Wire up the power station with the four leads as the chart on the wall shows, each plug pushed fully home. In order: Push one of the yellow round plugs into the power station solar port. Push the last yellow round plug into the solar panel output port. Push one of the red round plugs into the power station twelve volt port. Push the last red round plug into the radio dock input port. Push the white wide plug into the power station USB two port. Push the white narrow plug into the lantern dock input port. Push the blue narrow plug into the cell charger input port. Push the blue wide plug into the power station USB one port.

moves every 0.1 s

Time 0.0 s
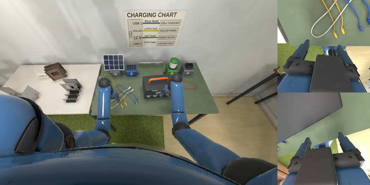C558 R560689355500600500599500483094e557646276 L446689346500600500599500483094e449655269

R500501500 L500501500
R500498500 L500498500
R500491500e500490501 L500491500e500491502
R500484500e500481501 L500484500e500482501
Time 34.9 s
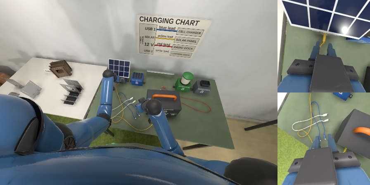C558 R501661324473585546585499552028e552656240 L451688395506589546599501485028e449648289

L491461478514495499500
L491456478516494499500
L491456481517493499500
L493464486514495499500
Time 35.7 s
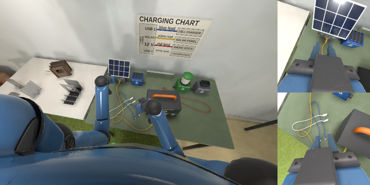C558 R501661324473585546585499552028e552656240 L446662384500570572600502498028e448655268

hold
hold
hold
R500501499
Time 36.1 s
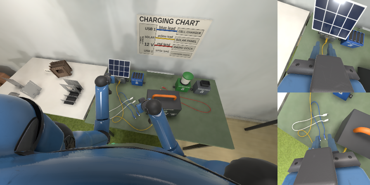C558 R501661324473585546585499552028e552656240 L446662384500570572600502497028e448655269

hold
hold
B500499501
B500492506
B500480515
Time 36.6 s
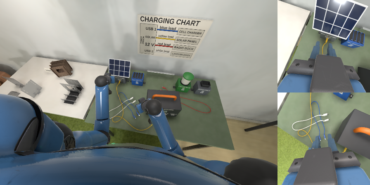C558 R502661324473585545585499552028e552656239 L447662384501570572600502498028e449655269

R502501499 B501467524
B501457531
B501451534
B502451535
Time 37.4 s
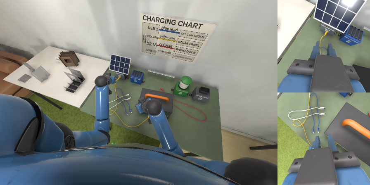C558 R500661324472585546585500552028e550656239 L445661384500570572600502498028e447655269

hold
hold
hold
hold
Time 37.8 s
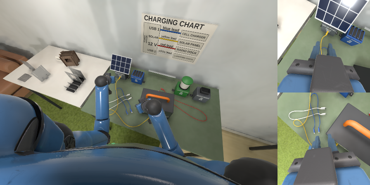C558 R501661324473585546585499552028e553656240 L446662384501570572600502497028e449655268

hold
hold
hold
hold
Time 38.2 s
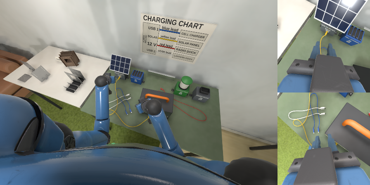C558 R501661324473585546585499552028e551656240 L446662384500570572600502497028e448655269

hold
R507493508500498500500
R515483517499497499500
R523476527499495498500
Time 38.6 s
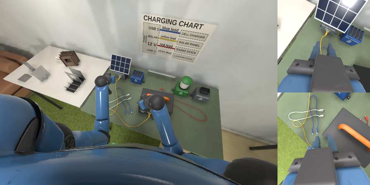C558 R504657327472585544584499554028e550656244 L446662384500570572600502497028e449655269

R528475535498494498500
R532481542498493498500
R534488546498492498500
R536499547497492498500
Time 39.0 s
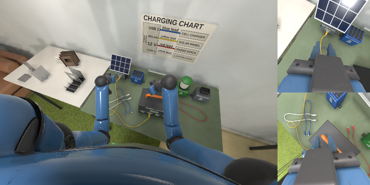C558 R517648345470587539577499563028e549651263 L446662384500570572600502497028e449655268

R536510547497492498500
R536521544497492498500
R535529541497493498500
R533537537496493498500
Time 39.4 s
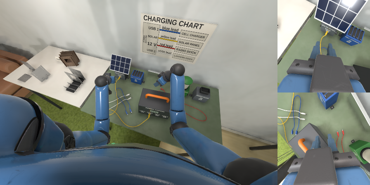C558 R535658367467590528568501574028e554645278 L446662384500570572600502497028e448655269

R530543533497492497500
R528548527498492497500
R525553521498493497500
R520554514499494497500
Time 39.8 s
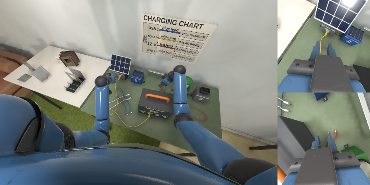C558 R547679378468592520558503581028e559640286 L446662384500570572600502497028e448655268

R515551509501495498500
R508542503502497498500
R503531499502498498500
R499518498
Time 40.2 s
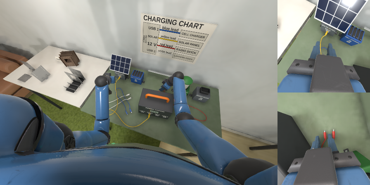C558 R550693379468593520554501584028e561639288 L446662384500570572600502497028e448655268

R499507499
hold
hold
R501515501
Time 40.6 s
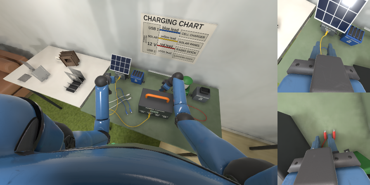C558 R550695379469593520554500584028e561639287 L446662384500570572600502497028e448655269

R501527501500501500500
R501527501
R501520501
R500514501
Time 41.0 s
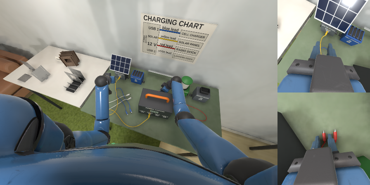C558 R551705379469593520555500583028e561638289 L446662384500570572600502497028e448655268

R500510500
hold
R500502500
R500502500500500500472
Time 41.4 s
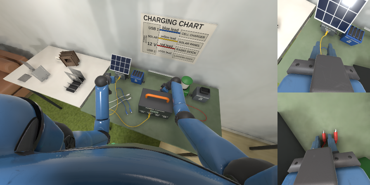C558 R551707379469593521555500583028e561637289 L446662384500570572600502497028e448655269

hold
hold
hold
hold
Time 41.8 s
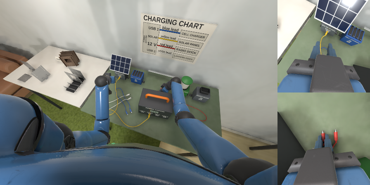C558 R551707379469593521555500583010e561637289 L446662384500570572600502497028e448655268

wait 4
R500501501
hold
hold
R500501501
hold
hold
R500498500
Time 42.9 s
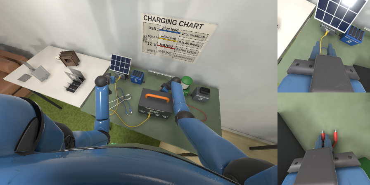C558 R551707379469593521555500583010e561637290 L446662384500570572600502497028e448655269

R500493500
R500488500
R502483501
R508478502499503498500
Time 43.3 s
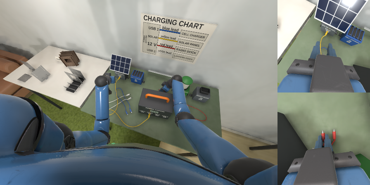C558 R551700379469593521556500583010e561638288 L446662384500570572600502497028e448655269

R515473500497507495500
R525465493497511492500
R534459484498514491500
R541461474499515492500
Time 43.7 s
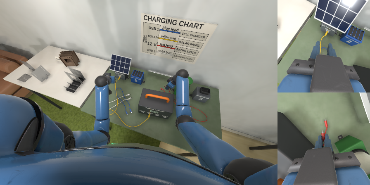C558 R564684375484596522569495572010e562641284 L446662384500570572600502497028e449655268

R546466466500516494500
R544474457500516495500
R538481450500517496500
R526490442501518497500
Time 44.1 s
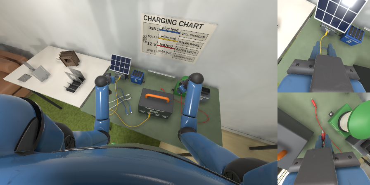C558 R580673358495597526583489555010e564648271 L446662384500570572600502497028e448655269

R512497436501518498500
R500504434501518499500
R491508434501518500500
R484511435502518501500
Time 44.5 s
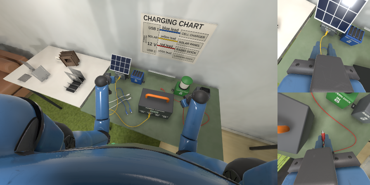C558 R580673327505596529596487526010e559656246 L446662384500570572600502497028e448655269

R478514439502517502500
R469516445502517503500
R462517453502518503500
R458516468503517504500
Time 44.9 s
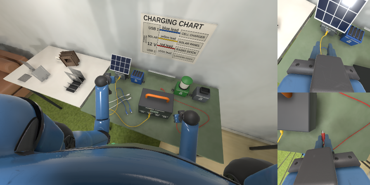C558 R566680304510595530599490499010e553655215 L446662384500570572600502497028e448655269

R456516483504515505500
R457515494505513506500
R461513501505511506500
R469511503504508504500
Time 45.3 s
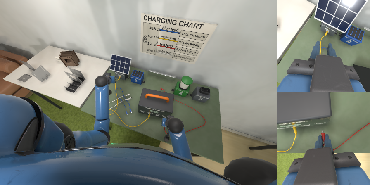C558 R548685302510593535598497480010e562652206 L446662384500570572600502498028e448655269

R477508503503506503500
R487504502
R496502500500501501500
hold
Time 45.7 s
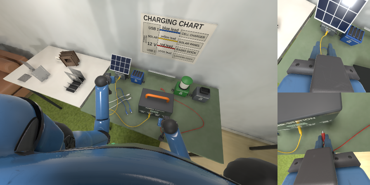C558 R544686302509593537597500476010e565652207 L446662384500570572600502497028e449655269

hold
R490512505
R480521511
R480521513
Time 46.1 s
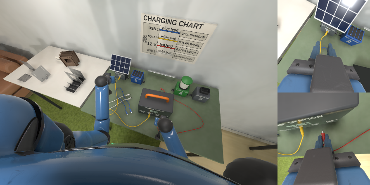C558 R540691304509593536597500476010e565653211 L446662384500570572600502498028e448655269

R484518512
R489515512
R494513511
R498510509
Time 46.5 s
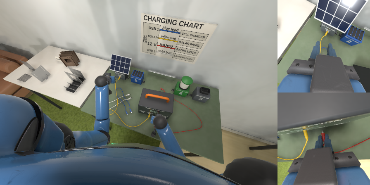C558 R535698310509593536597500476010e563655217 L446662384500570572600502498028e448655269

R500507508
hold
R500502501
hold
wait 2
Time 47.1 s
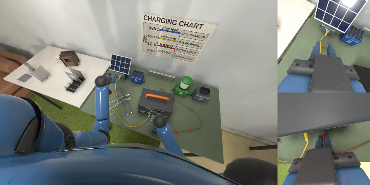C558 R535699312509593536597500476010e562655218 L446662384500570572600502497028e448655269

hold
R500501501
R501501503
R501501504
R501501504
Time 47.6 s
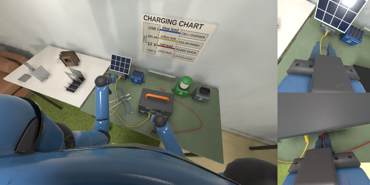C558 R535699312509593536597500476010e562655219 L446662384500570572600502497028e448655269

R501501504
R501501504
R501501505
hold
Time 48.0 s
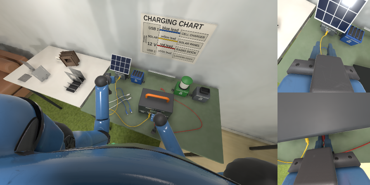C558 R535699314509593536597500476010e561655220 L446662384500570572600502497028e449655269

R501501505
R501501506
hold
R501501506
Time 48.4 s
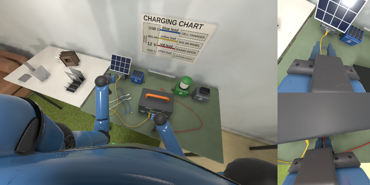C558 R535699314509593535597500476010e561656221 L446661384500570572600502497028e449655269

hold
R502501507
hold
hold
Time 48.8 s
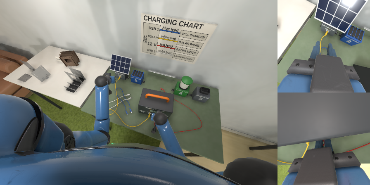C558 R536699315509593535597500476010e561656221 L446662384500570572600502497028e449655269

hold
hold
hold
R500501500
R500501499501500500518
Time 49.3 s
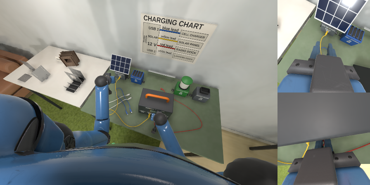C558 R535699314509593536597500476010e561656220 L446662384500570572600502497028e449655269

hold
hold
hold
hold
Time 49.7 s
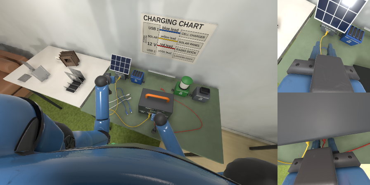C558 R535699314509593536597500476028e561655220 L446662384500570572600502497028e448655269

hold
hold
R499497497
R498491493
